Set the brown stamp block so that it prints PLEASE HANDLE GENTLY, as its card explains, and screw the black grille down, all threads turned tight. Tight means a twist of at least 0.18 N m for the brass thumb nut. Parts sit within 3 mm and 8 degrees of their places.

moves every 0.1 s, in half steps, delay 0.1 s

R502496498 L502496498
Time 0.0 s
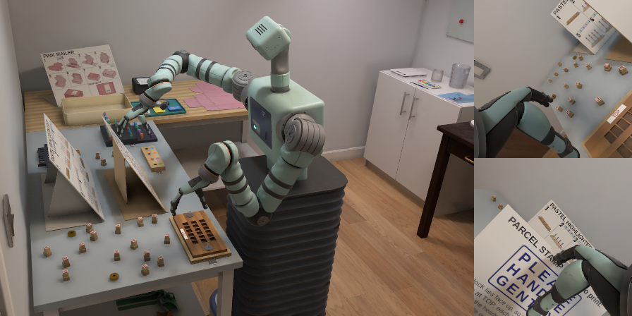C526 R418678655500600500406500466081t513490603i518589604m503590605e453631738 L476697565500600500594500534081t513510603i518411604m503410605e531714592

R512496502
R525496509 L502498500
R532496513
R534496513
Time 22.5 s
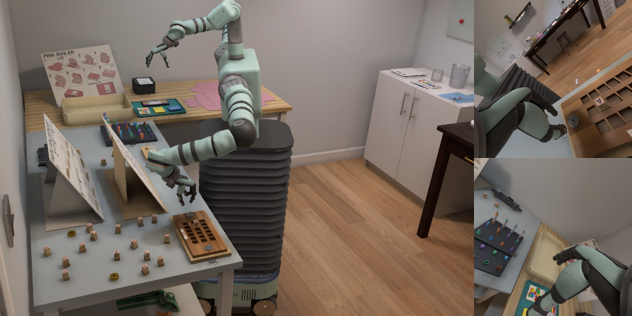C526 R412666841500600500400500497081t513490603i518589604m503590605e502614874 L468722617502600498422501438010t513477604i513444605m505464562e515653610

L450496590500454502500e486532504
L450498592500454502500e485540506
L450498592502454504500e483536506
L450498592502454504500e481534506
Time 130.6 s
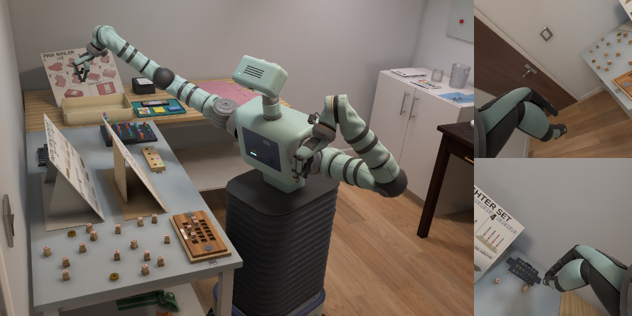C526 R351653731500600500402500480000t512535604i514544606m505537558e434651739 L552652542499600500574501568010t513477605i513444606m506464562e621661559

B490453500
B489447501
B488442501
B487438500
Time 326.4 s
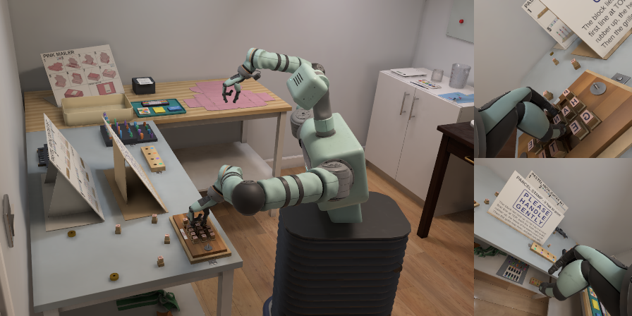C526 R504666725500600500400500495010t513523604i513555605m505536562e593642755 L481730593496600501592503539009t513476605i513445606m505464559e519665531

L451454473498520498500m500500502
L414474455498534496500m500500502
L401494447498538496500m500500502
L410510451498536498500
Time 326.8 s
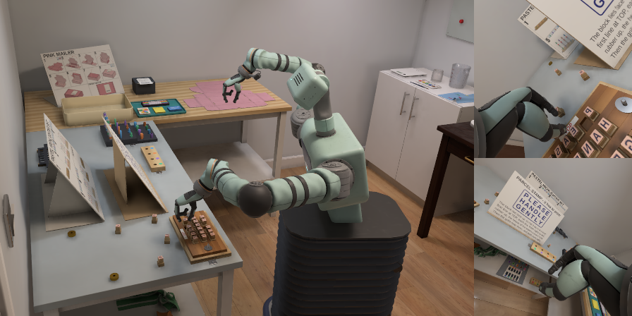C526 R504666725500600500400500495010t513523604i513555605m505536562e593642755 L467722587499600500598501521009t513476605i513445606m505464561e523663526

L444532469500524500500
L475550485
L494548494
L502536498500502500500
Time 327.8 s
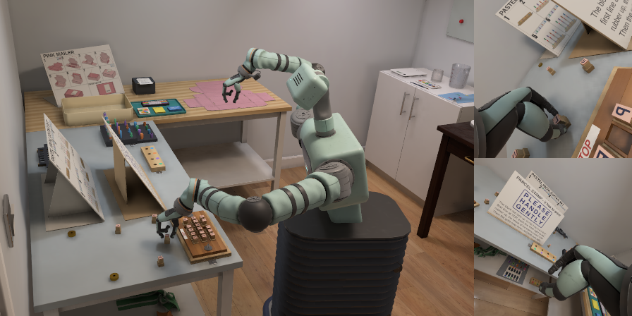C526 R504666725500600500400500495010t513523604i513555605m505536562e593642755 L456734581500600500600500507009t513476605i513445606m505464562e524673524

hold
Lt500495500i500507500
hold
Lt500495500i501508499
Lt500499500i501504499
Lt500494498i501507497m500500499
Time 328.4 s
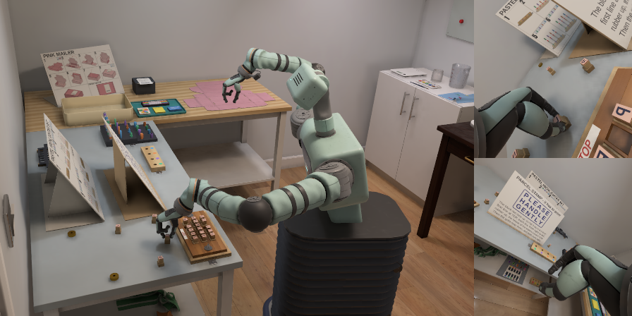C526 R504666725500600500400500495010t513523604i513555605m505536562e593642755 L456734581500600500600500507004t513474605i513450606m505464562e524673524

Lm500500497
L502484498t501492498i501507498e498488502
L502462498t501493498m500500497
L506440504502496500500m500500497
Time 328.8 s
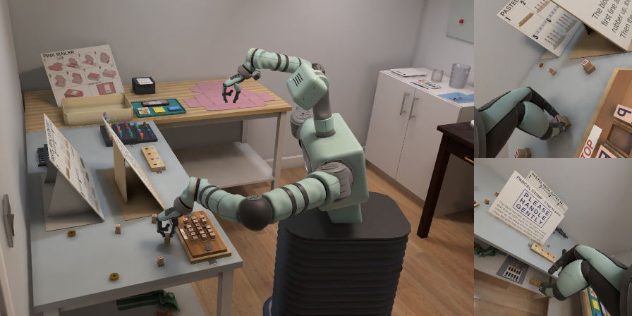C526 R504666725500600500400500495010t513523604i513555605m505536562e593642755 L456732581500600500600500507003t513473605i514451606m505464560e524672524

L515428513506490498500
L531438522514482495500
L544466534520474491500m500499498
L548488541521470487500
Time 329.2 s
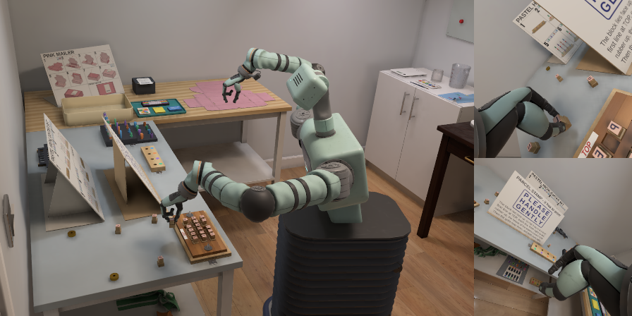C526 R504666725500600500400500495010t513523604i513555605m505536562e593642755 L461719585502600508599497517003t513473604i514451606m505464557e525665523

L544498536519472487500
L535502528517478491500
L525504519510486493500
L515504511506492494500
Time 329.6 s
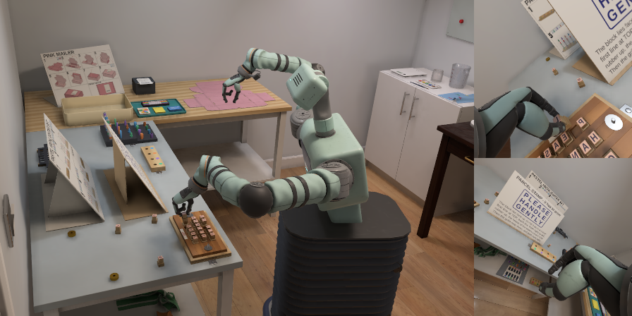C526 R504666725500600500400500495010t513523604i513555605m505536562e593642755 L470720593507597522593486534004t513473604i514451606m505463556e524663525

L508502504
hold
hold
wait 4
L502516496500494496500
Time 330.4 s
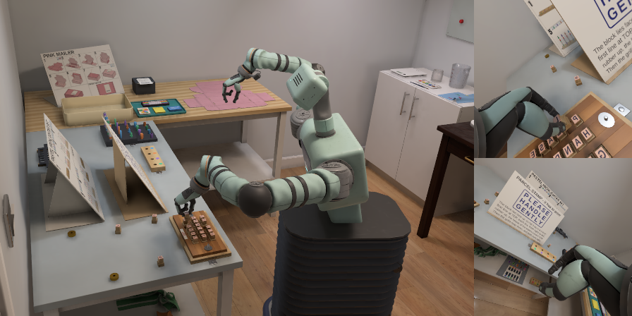C526 R504666725500600500400500495010t513523604i513555605m505536562e593642755 L471720594508597524592483536004t513473604i514451606m505463556e523663526

L502534496500488494500
L502532498500492496500
L500522498
L502512498
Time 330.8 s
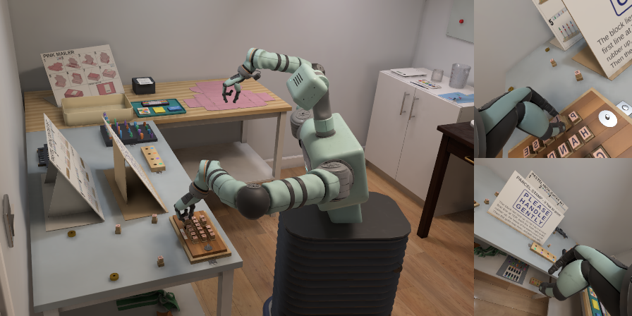C526 R504666725500600500400500495010t513523604i513555605m505536562e593642755 L471726594510596524589480541004t513473604i514451606m505463556e522665527

L502506498
L500502494
L501498490498498500500
L502498496490498503500
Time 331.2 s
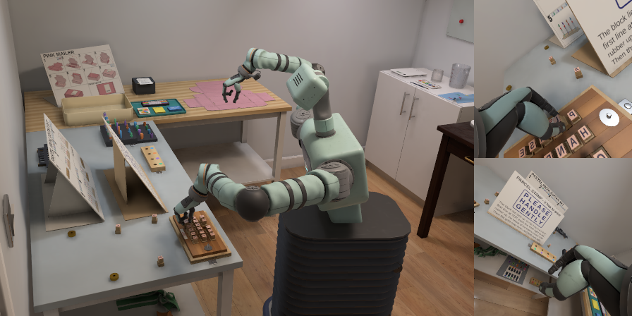C526 R504666725500600500400500495010t513523604i513555605m505536562e593642755 L471729593510596524589480541004t513473604i514451606m505463556e522667527

L504498504482500509500
L504500508477500511500t502493498i500506498
L506502508475500511500
L506502508478500509500
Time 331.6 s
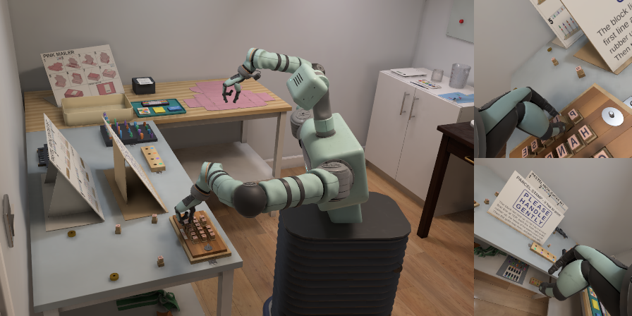C526 R504666725500600500400500495010t513523604i513555605m505536562e593642755 L471729593505599513590490543004t513474604i514451606m505463556e519666531

L506504508482500507500
L504506506490500503500
L504504502
hold
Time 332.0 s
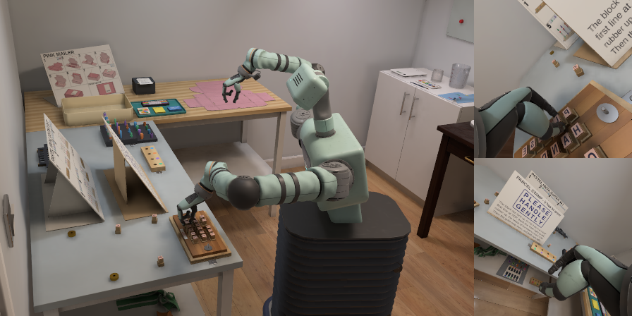C526 R504666725500600500400500495010t513523604i513555605m505536562e593642755 L471730595500600500590500544004t513473604i513451606m505463556e516665537

L502500498
hold
hold
hold
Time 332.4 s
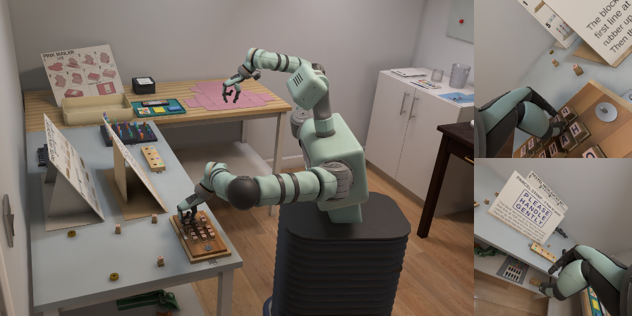C526 R504666725500600500400500495010t513523604i513555605m505536562e593642755 L471731595500600499590500544004t513473604i513451606m505463556e515665537

hold
Lt501495499i501505499
Lt500498500i500502500
Lt500501500i500499500
Lt500501500
Lt500502500i500498500
Lt500502500i499497500
Lt500504500i499496500
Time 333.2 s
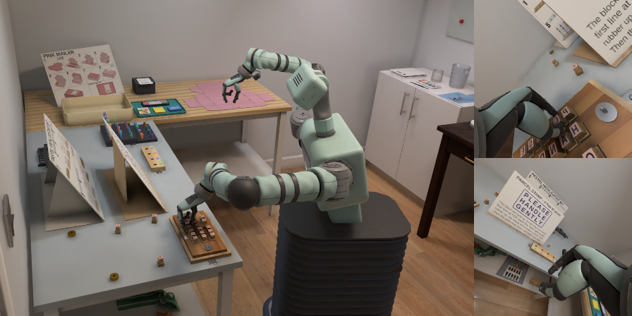C526 R504666725500600500400500495010t513523604i513555605m505536562e593642755 L471731595500600500590500544007t513476605i513449606m505463555e516665537

Lt500502500i499495500m500500502
Lt500501500
Lt500499500
L502492498m500500502
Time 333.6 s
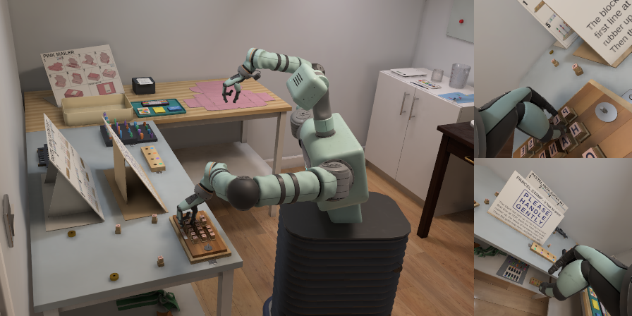C526 R504666725500600500400500495010t513523604i513555605m505536562e593642755 L471731595500600500590500544012t513478605i512444606m505463557e516665537

L502470496m500501503
L499450488i501501499m500501503
L486454455m500501503
L474468421m500500502
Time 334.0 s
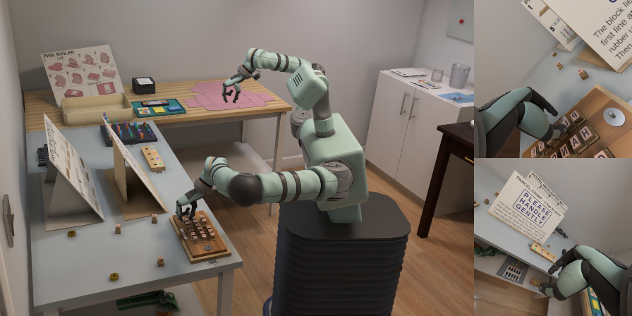C526 R504666725500600500400500495010t513523604i513555605m505536562e593642755 L470724593500600500590500544010t513477605i513445605m505464560e517662536

L463482396e543498436
L460494386e545504438
L462498388e545508444
L463500396500500502500m500500501e538510456
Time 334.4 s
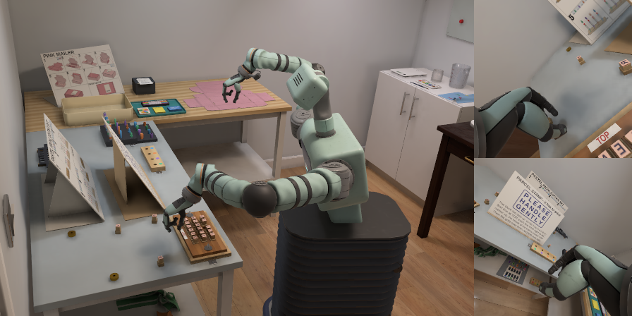C526 R504666725500600500400500495010t513523604i513555605m505536562e593642755 L462722570501600500590499544010t513477605i513445605m506464562e526661523

L469508410
L476522427
L486536457
L497546486
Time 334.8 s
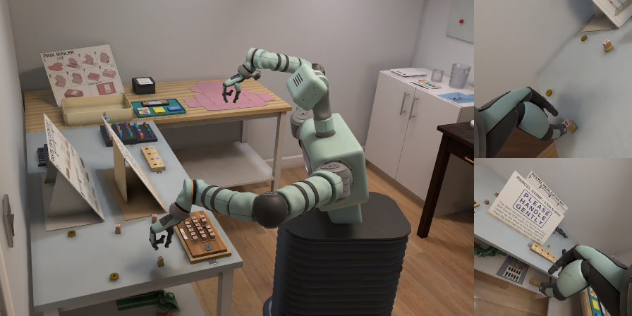C526 R504666725500600500400500495010t513523604i513555605m505536562e593642755 L455726552500600500590500544010t513477605i513445605m506464563e532663515

L502542500
L502530500
L502512500
hold
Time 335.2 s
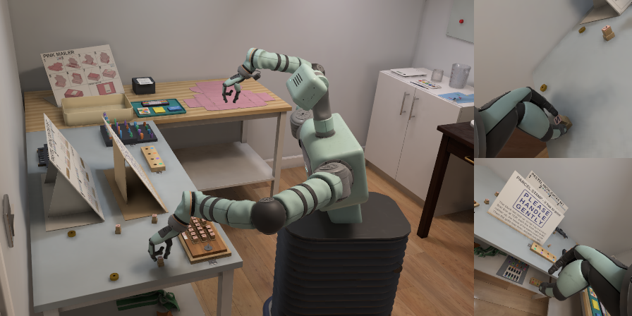C526 R504666725500600500400500495010t513523604i513555605m505536562e593642755 L455734552500600500590500544010t513477605i513445605m506464563e532668515

L502498500
L502498500
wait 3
Lt500495500i500504500
hold
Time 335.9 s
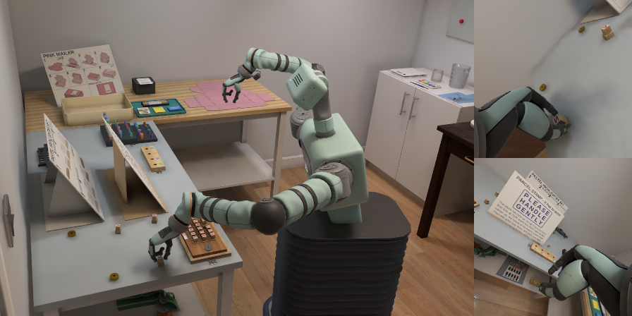C526 R504666725500600500400500495010t513523604i513555605m505536562e593642755 L455734552500600500590500544010t513477605i513445605m506464563e532669515

Lt500495500i500504500
Lt500495500i500504500
Lt500498499i500501499
Lt500495498i501505498m500500498
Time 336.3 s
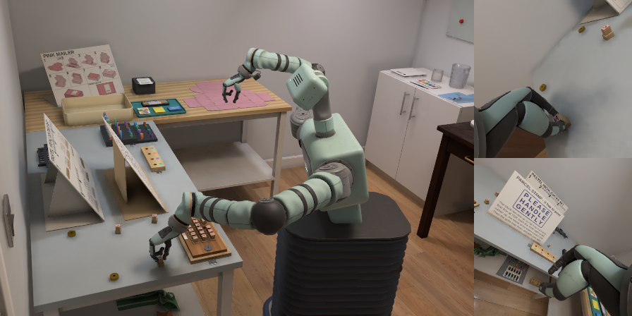C526 R504666725500600500400500495010t513523604i513555605m505536562e593642755 L455734552500600500590500544004t513472605i513448606m506464563e532668515

L502482500m500500497
L502456500t500494498
L511436511502500502500m500500497
L528426532504502506500i500505499m500500497
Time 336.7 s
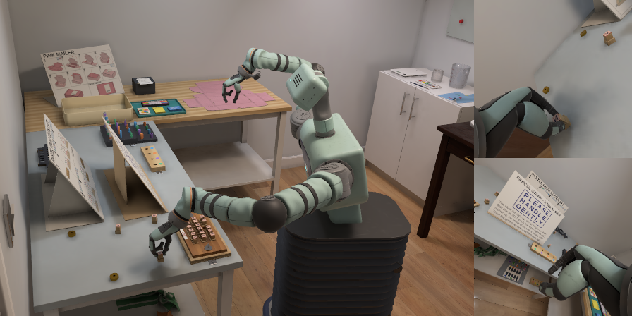C526 R504666725500600500400500495010t513523604i513555605m505536562e593642755 L455728552499600500590500544003t513471604i514449605m506464560e532667515

L549442559503502510500
L570472582503502514500e498482506
L579492596505504516500t501496499m500499498e487490513
L579498598507504516500
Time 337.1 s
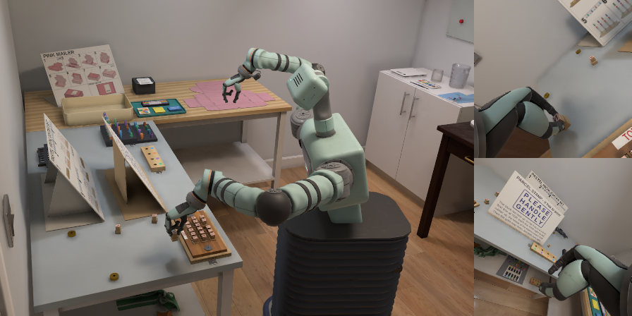C526 R504666725500600500400500495010t513523604i513555605m505536562e593642755 L467719567490599503590508542003t513471604i513448605m506463557e534661514

L575500592507504516500
L568500582505504514500
L558500569503502512500
L549500557503502510500
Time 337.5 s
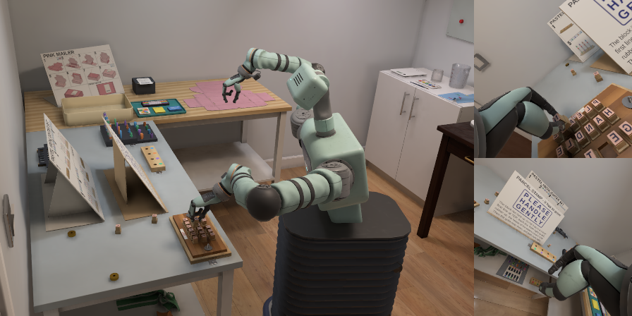C526 R504666725500600500400500495010t513523604i513555605m505536562e593642755 L482719586478597507590517540003t513471604i513449605m506462556e528661520

L538502544504502508500
L526506529502502504500
L517506517
L508502506
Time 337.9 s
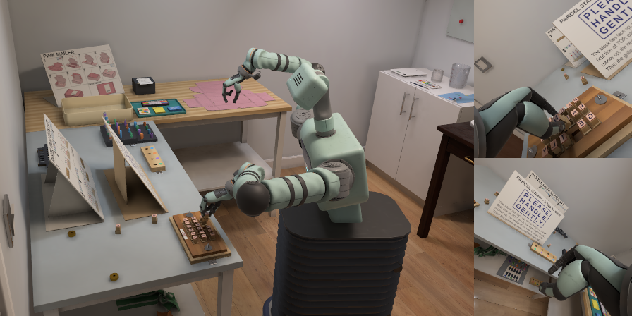C526 R504666725500600500400500495010t513523604i513555605m505536562e593642755 L488720595473596509589522539003t513471604i513449605m506462556e522663528

hold
hold
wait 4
L504516500502502502500
L506534500504502504500
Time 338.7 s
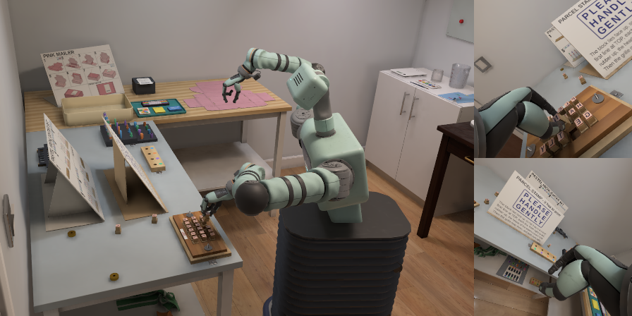C526 R504666725500600500400500495010t513523604i513555605m505536562e593642755 L489721595473596509590521539003t513471604i513449605m506462556e521663529

L504532498t499495499
L502522498
L502514500
L504506500
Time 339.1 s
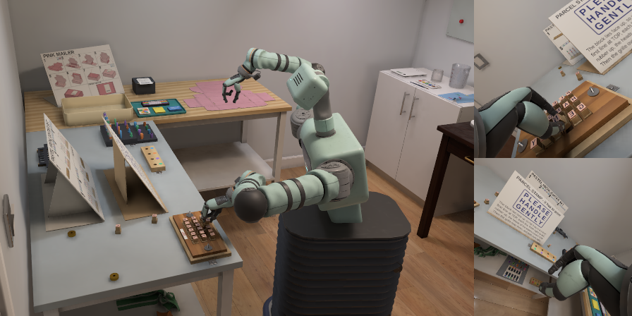C526 R504666725500600500400500495010t513523604i513555605m505536562e593642755 L489727595472595511589522539003t513472604i513449605m506462556e520669528

L508500496e500496500
L510498495500500498500
L504498496497500490500
L498500500491500482500
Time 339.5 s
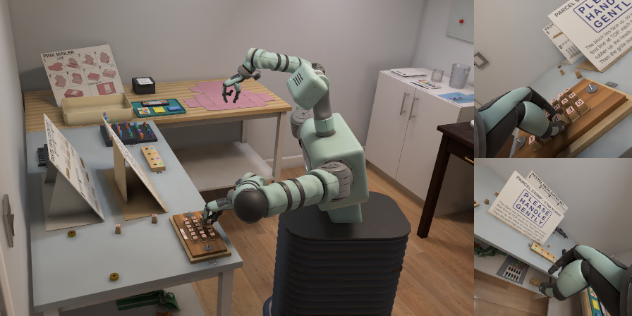C526 R504666725500600500400500495010t513523604i513555605m505536562e593642755 L490729595472595511590522539003t512472604i513449605m506462556e520669529

L494500504489500477500
L492500504491500476500
L494502504493500478500
L494502504493500484500
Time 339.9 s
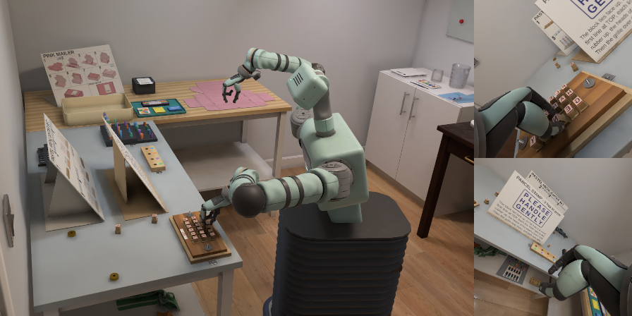C526 R504666725500600500400500495010t513523604i513555605m505536562e593642755 L489730595488599504592510538003t512471604i513449605m506462556e519666531

L496502502495500490500
L498504500
hold
hold
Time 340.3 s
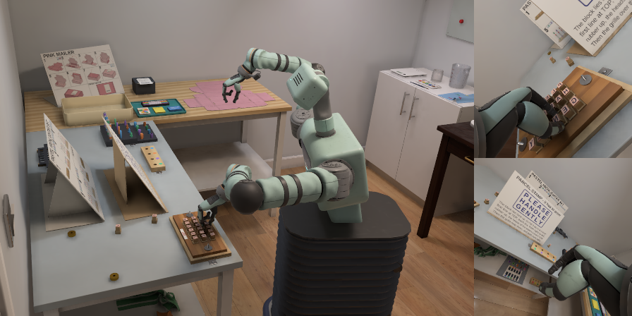C526 R504666725500600500400500495010t513523604i513555605m505536562e593642755 L488731596497600500593503538003t512471604i513449605m506462556e518666533

hold
Lt502495499
hold
L502500498
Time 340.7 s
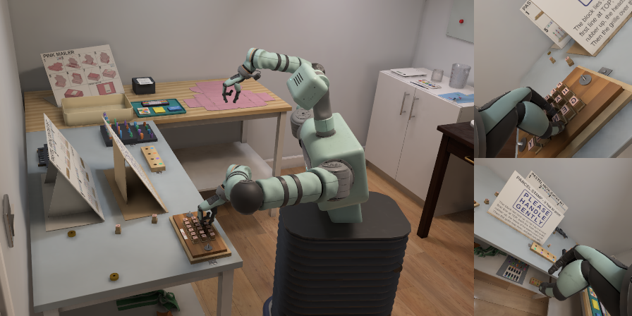C526 R504666725500600500400500495010t513523604i513555605m505536562e593642755 L488731596497600500593503538003t512471604i513449605m506462556e518666533

hold
hold
Lt500497499i501504499
Lt500499500i500501500
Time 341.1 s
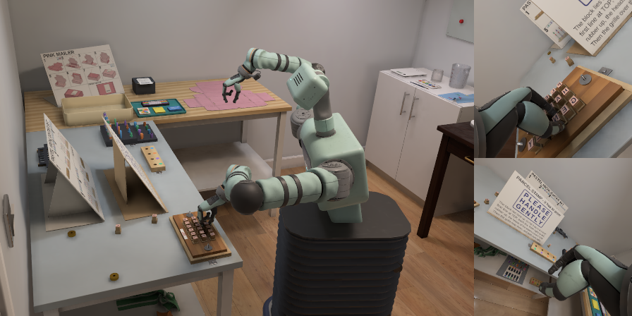C526 R504666725500600500400500495010t513523604i513555605m505536562e593642755 L488731596497600500593503538003t513471605i513449605m506462556e518666533

Lt500501500i500499500
Lt500501500i500499500
Lt500502500i500498500
Lt500503500i500497500
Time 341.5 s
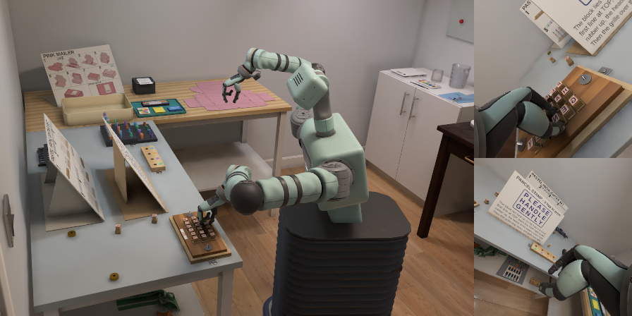C526 R504666725500600500400500495010t513523604i513555605m505536562e593642755 L488731596497600500593503538005t513473605i513447605m506462556e518666533

hold
Lt500503500i500499500m500501502
Lm500501504
Lm500501503
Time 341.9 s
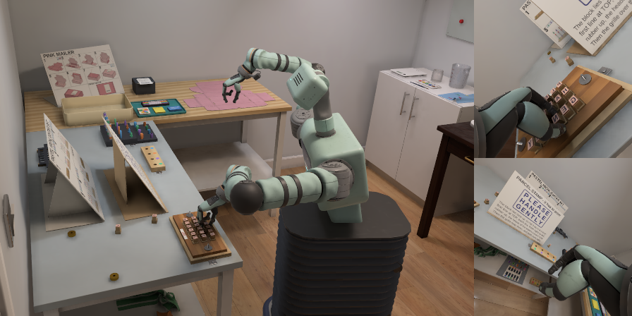C526 R504666725500600500400500495010t513523604i513555605m505536562e593642755 L488731596497600500593503538009t513476605i513445605m506463557e518666533

L500492498
L502468498i499500500m500500501
L502440498m500500502
L504412494500502502500
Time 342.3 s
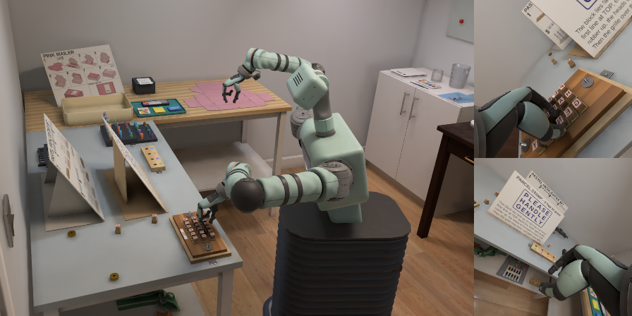C526 R504666725500600500400500495010t513523604i513555605m505536562e593642755 L488727596497600500593503538010t513477605i513445605m506464559e518664533

L507392484m500500502
L516388461500504498500
L525396435500508498500
L533412412500512498500m499499501
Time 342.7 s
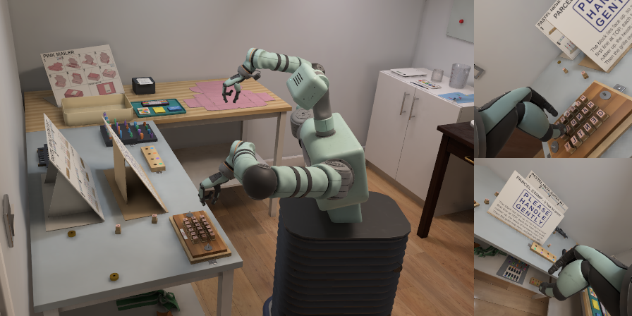C526 R504666726500600500400500495010t513523604i513555605m505536562e593642755 L490704590496600501594503535010t513477605i512445605m506464561e525650527

L538428396498514498500
L540436390498514498500
L540438388498514498500
L540438388498514496500
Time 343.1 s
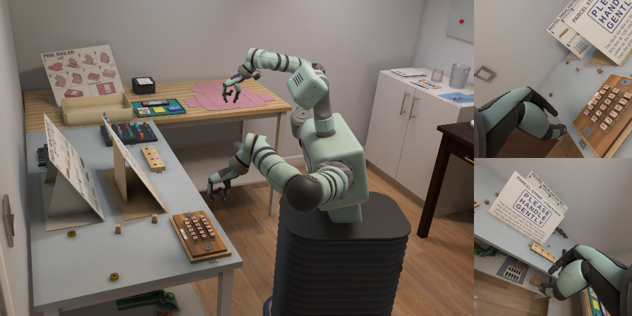C526 R504666725500600500400500495010t513523604i513555605m505536562e593642755 L498689568497600501597503525010t513477605i512445605m505463562e551646507

L540440390498514496500
L540442392498514498500
L537444398500514498500
L533448410500512498500
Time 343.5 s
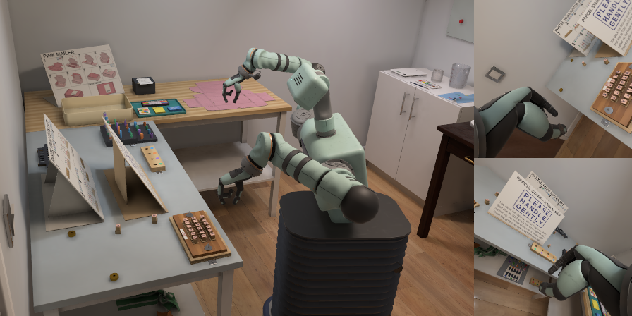C526 R504666725500600500400500495010t513523604i513555605m505536562e593642755 L506676544499600501599501514010t513477605i512445605m505463562e583647499

L530454419498510498500e556518503
L525464435498508498500
L519472449498506500500
L512482471498504500500
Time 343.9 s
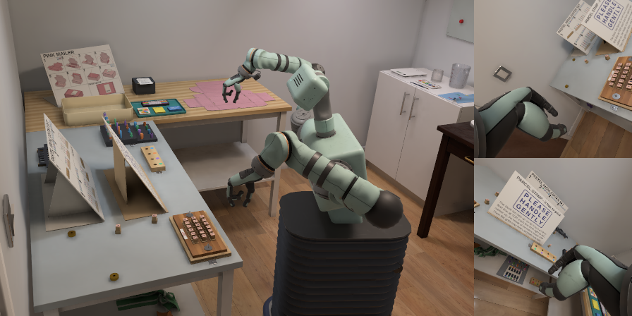C526 R504666725500600500400500495010t513523604i513555605m505536562e592642755 L512668528499600501600501506010t513477605i512445605m505463562e598650500

hold
hold
hold
hold
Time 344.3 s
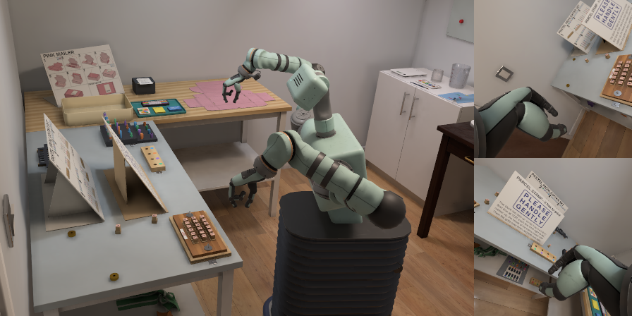C526 R504666725500600500400500495010t513523604i513555605m505536562e592642755 L513667525500600500600500505010t513477605i512445605m505463562e600651500

hold
L502496502
hold
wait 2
B501498502
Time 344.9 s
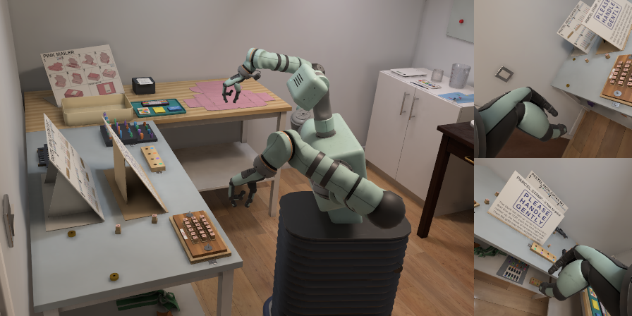C526 R504666725500600500400500495010t513523604i513555605m505536562e592642755 L513666526500600500600500505010t513477605i512445605m505463562e600651500

B503492508
B507484516
B511476524
B516468532
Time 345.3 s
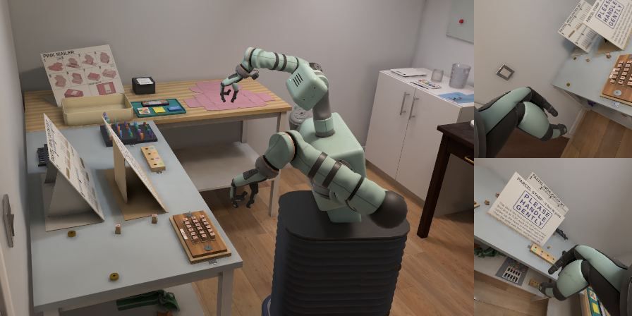C526 R500665725499600501400499492010t513523604i513555605m505536562e588642758 L515667526499600501600501508010t513477605i512445605m505463562e601651504

B519461540
B522455547
B525449552
B528445556
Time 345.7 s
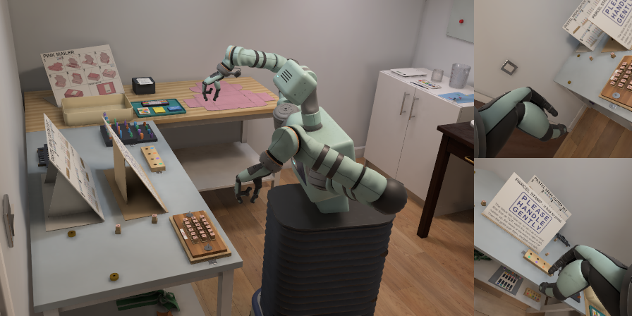C526 R480666728500600500402500481010t513523604i513555605m505536562e563642771 L518667532500600500598500519010t513477605i512445605m505463562e607650520

B530442560
B531440562
B531439563
B531440563
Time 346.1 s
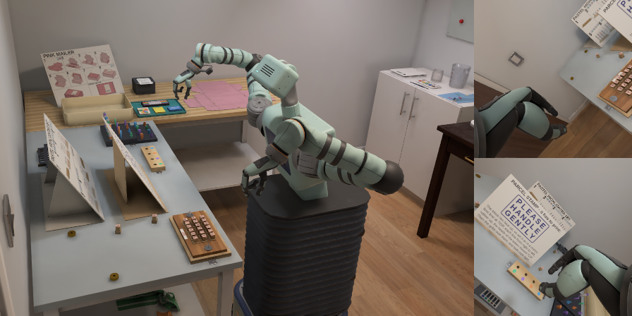C526 R449666728500600500407500463010t513523604i513555605m505536562e523642784 L522666542500600500593500537010t513477605i512445605m505463562e612651545

B530441561
B528443558
B526447554
B524452550
